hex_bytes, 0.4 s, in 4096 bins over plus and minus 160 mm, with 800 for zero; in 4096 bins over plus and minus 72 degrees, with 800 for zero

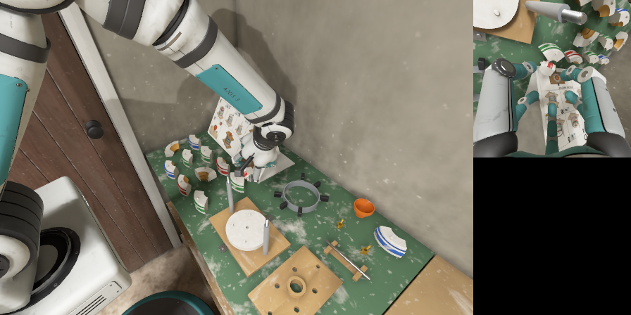R 21 473 525, -19 86 47, 6 -47 88, 68, tips 0 -53 147, 34 -11 147, 19 26 147, -24 33 147, -31 -10 146. Base. Camera 645, -4 66 75, 100 6 0

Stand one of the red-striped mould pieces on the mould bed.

7487ABAD976D8647CA928800800800800800800800800800800800800800800800800800800
